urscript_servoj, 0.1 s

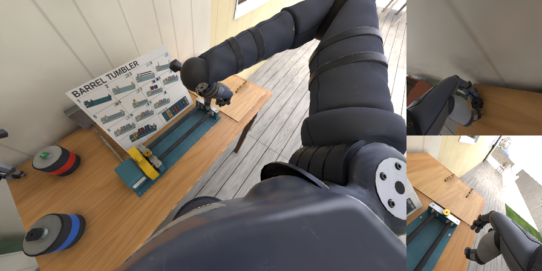R joints 113 41 -115 128 80 -105 150, 426 -226 1016, 0 0 -100, 38 -92 0, 42, tips 15 18 124, 23 75 125, 6 75 125, -10 40 66, -22 39 60. L joints 63 63 -78 69 44 -67 86, 574 592 854, 0 0 -100, -39 -92 0, 22, tips 15 -27 124, 24 -65 125, 6 -63 125, -10 -41 57, -22 -41 51. Torso joints 708. Base. Camera 112 -29 1405, 47 -22 -85, -43 -90 0
servoj([1.9675, 0.7107, -1.9987, 2.2357, 1.4007, -1.8284, 2.6243]) # right
rq_move(144) # right
set_thumb([0.015, 0.018, 0.124]) # right
set_index([0.023, 0.075, 0.125]) # right
set_middle([0.006, 0.075, 0.125]) # right
set_ring([-0.010, 0.040, 0.066]) # right
set_little([-0.022, 0.039, 0.060]) # right
servoj([1.1019, 1.0972, -1.3665, 1.1968, 0.7766, -1.1660, 1.4988]) # left
rq_move(196) # left
set_thumb([0.015, -0.027, 0.124]) # left
set_index([0.024, -0.065, 0.125]) # left
set_middle([0.006, -0.063, 0.125]) # left
set_ring([-0.010, -0.041, 0.057]) # left
set_little([-0.022, -0.041, 0.051]) # left
set_torso([0.708])
set_base([0.000, 0.000, 0.0000])

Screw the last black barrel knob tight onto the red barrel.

servoj([1.9683, 0.7126, -1.9987, 2.2378, 1.4005, -1.8285, 2.6246]) # right
set_thumb([0.015, 0.019, 0.124]) # right
set_index([0.023, 0.076, 0.126]) # right
set_ring([-0.010, 0.040, 0.065]) # right
set_little([-0.021, 0.039, 0.059]) # right
servoj([1.1292, 1.1205, -1.3487, 1.2424, 0.7838, -1.2158, 1.4829]) # left
rq_move(235) # left
set_thumb([0.016, -0.042, 0.119]) # left
set_index([0.023, -0.057, 0.123]) # left
set_middle([0.006, -0.056, 0.122]) # left
set_ring([-0.011, -0.042, 0.056]) # left
set_little([-0.022, -0.042, 0.050]) # left
set_base([0.000, 0.000, -0.0006])
